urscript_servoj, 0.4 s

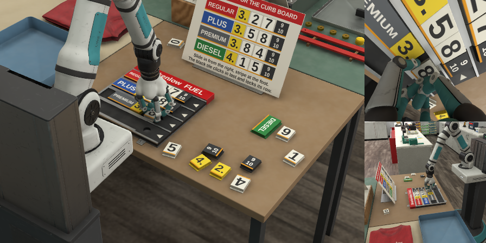R joints -6 25 130 -5 24 103, 455 32 33, 2 -3 -100, -4 -100 3, 46, tips 0 -31 148, -20 7 93, 18 25 146, -18 25 146, 13 4 121. Torso joints 665. Base. Camera -823 -895 1280, 65 42 -63, 54 -84 0
servoj([-0.1021, 0.4432, 2.2612, -0.0831, 0.4256, 1.7892])
rq_move(181)
set_thumb([0.000, -0.031, 0.148])
set_index([-0.020, 0.007, 0.093])
set_middle([0.018, 0.025, 0.146])
set_ring([-0.018, 0.025, 0.146])
set_little([0.013, 0.004, 0.121])
set_torso([0.665])
set_base([0.000, 0.000, 0.0000])

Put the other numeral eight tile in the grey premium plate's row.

servoj([-0.1046, 0.4490, 2.2603, -0.0962, 0.4199, 1.8016])
rq_move(148)
set_thumb([0.000, -0.058, 0.145])
set_index([-0.020, 0.006, 0.093])
set_middle([0.019, 0.027, 0.147])
set_ring([-0.020, 0.027, 0.147])
set_little([0.014, 0.005, 0.119])
